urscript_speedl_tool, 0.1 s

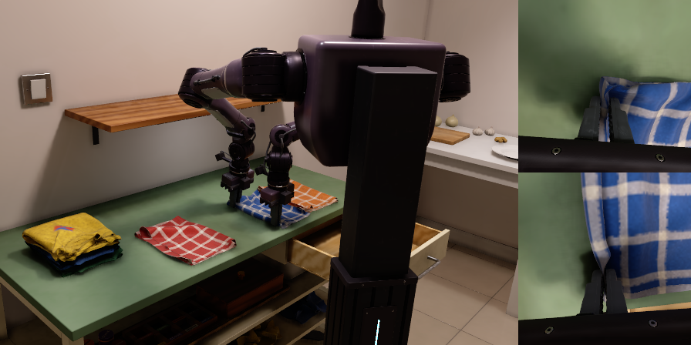R 81 692 1525, -1 100 9, 68 -7 73, 4. L -55 691 1657, -9 98 18, 68 -7 73, 10. Base. Camera 1492, 1 33 94, 100 -4 0

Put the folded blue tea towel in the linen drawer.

speedl(in_tool([-0.005, 0.004, -0.037, 0.00, 0.00, 0.00]), a=5) # right
rq_move(250) # right
speedl(in_tool([-0.002, 0.005, -0.043, 0.01, 0.06, 0.02]), a=5) # left
rq_move(241) # left
set_base([0.000, 0.000, 0.00])
